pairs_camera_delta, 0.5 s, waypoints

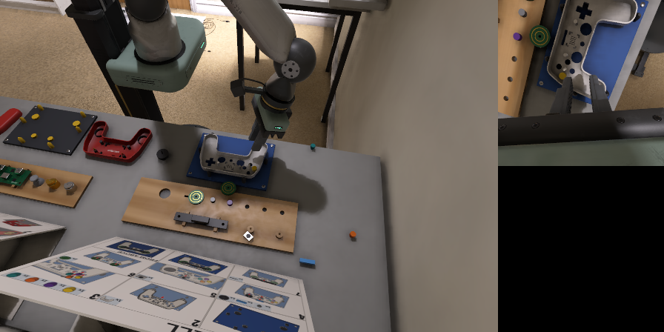R 15 -60 673, -30 59 75, -21 -81 55, 23. Base. Camera 615, 0 -55 -83

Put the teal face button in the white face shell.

position x=+70 y=-16 z=+10 rotation rx=-7.2 ry=-27.7 rz=-15.6 | base forward=+0 left=+0 turn_left=+0.0
